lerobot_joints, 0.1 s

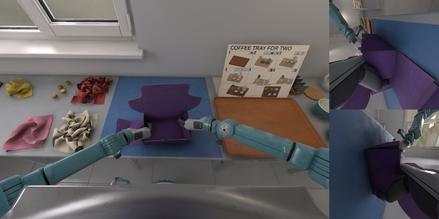R joints 32 43 -69 92 79 -10 -94, 457 -117 816, 71 15 -69, -14 99 8, 23, tips 16 32 124, 21 72 126, 5 68 126. L joints 14 37 -56 101 2 -19 -32, 423 103 807, 77 3 -64, -4 100 0, 0, tips 13 -40 123, 21 -52 125, 2 -52 124. Torso joints 383. Base. Head 0 56. Camera 113 0 1427, 56 0 -83, 0 -100 0
{"right_j1.pos": 32.2, "right_j2.pos": 43.1, "right_j3.pos": -69.5, "right_j4.pos": 91.9, "right_j5.pos": 79.3, "right_j6.pos": -9.5, "right_j7.pos": -93.7, "right_grip.pos": 24, "right_thumb_x.pos": 15.5, "right_thumb_y.pos": 32.2, "right_thumb_z.pos": 124.4, "right_index_x.pos": 21.3, "right_index_y.pos": 71.9, "right_index_z.pos": 125.6, "right_middle_x.pos": 4.6, "right_middle_y.pos": 68.2, "right_middle_z.pos": 125.8, "left_j1.pos": 14.4, "left_j2.pos": 36.9, "left_j3.pos": -56.4, "left_j4.pos": 100.8, "left_j5.pos": 2.0, "left_j6.pos": -19.0, "left_j7.pos": -32.1, "left_grip.pos": 0, "left_thumb_x.pos": 12.6, "left_thumb_y.pos": -40.2, "left_thumb_z.pos": 123.1, "left_index_x.pos": 21.2, "left_index_y.pos": -51.7, "left_index_z.pos": 124.8, "left_middle_x.pos": 1.9, "left_middle_y.pos": -51.8, "left_middle_z.pos": 124.2, "t1.pos": 382.5, "forward.pos": 0.0, "left.pos": 0.0, "turn_left.pos": 0.0, "pan.pos": 0.0, "tilt.pos": 56.2}

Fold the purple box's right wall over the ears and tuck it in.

{"right_j1.pos": 33.8, "right_j2.pos": 43.0, "right_j3.pos": -71.8, "right_j4.pos": 90.7, "right_j5.pos": 86.0, "right_j6.pos": -8.4, "right_j7.pos": -99.6, "right_grip.pos": 20, "right_thumb_x.pos": 15.5, "right_thumb_y.pos": 36.2, "right_thumb_z.pos": 124.4, "right_index_x.pos": 21.5, "right_index_y.pos": 71.9, "right_index_z.pos": 125.6, "right_middle_x.pos": 4.6, "right_middle_y.pos": 67.5, "right_middle_z.pos": 125.5, "left_j1.pos": 13.7, "left_j2.pos": 36.4, "left_j3.pos": -56.1, "left_j4.pos": 98.3, "left_j5.pos": 0.9, "left_j6.pos": -16.8, "left_j7.pos": -32.4, "left_grip.pos": 0, "left_thumb_x.pos": 19.2, "left_thumb_y.pos": -70.1, "left_thumb_z.pos": 108.1, "left_index_x.pos": 18.8, "left_index_y.pos": -32.0, "left_index_z.pos": 113.9, "left_middle_x.pos": 4.5, "left_middle_y.pos": -41.4, "left_middle_z.pos": 118.9, "t1.pos": 381.8, "forward.pos": 0.0, "left.pos": 0.0, "turn_left.pos": 0.0, "pan.pos": 0.0, "tilt.pos": 56.2}
